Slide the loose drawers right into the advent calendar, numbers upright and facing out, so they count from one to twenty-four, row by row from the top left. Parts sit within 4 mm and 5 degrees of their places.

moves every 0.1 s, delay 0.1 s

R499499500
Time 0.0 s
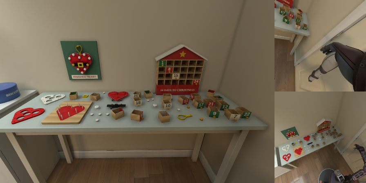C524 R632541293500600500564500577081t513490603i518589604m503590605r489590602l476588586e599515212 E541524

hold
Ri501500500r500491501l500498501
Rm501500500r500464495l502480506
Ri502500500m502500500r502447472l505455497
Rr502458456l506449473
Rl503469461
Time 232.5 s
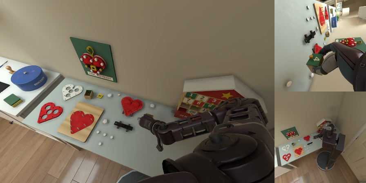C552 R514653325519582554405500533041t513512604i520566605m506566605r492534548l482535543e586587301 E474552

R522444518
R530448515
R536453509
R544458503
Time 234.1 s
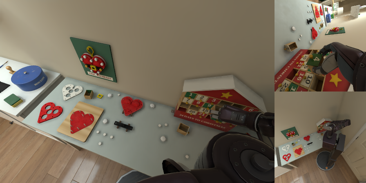C552 R591618315518582555406499533041t513512604i520566605m505566605r492535547l482535543e607543232 E474552

R521501510
R512500510
R505500507
R500499504
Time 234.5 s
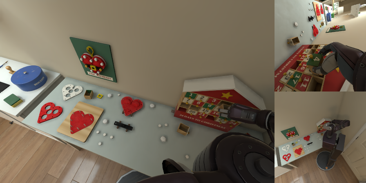C552 R599619317518582554405500533041t513512604i520566605m505566605r492535547l482535543e607548231 E474552

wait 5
R498500501
hold
R498500501
R498500501
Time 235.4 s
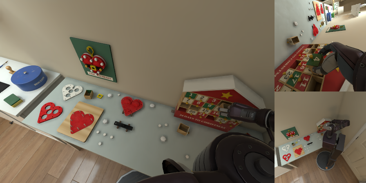C552 R599619318519582554405500533041t513512604i520566605m505566605r492535547l482535543e608548232 E474552

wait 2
R499500501500499500500
R499499504
R500499506500499500500
R500499506
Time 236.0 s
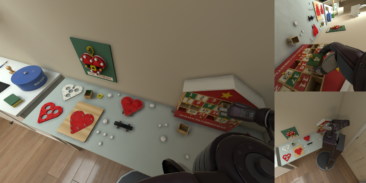C552 R599619319518582555405500532041t513512604i520566605m505566605r492535547l482535543e608548233 E474552

R501500506
R501500506
R501500506
R500499506
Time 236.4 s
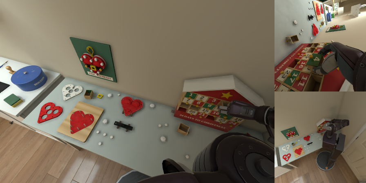C552 R600619321518582555405500531041t513512604i520566605m505566605r492535547l482535543e609549235 E474552

R500499506
R500499506
R501500506
R501500506
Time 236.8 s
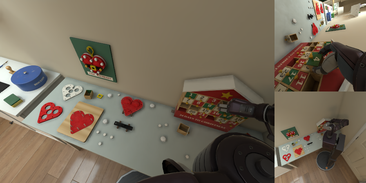C552 R601619324518582555405500531041t513512604i520566605m505566605r492535547l482535543e609549237 E474552

R500500506
R500499506
R500499506
R500500506
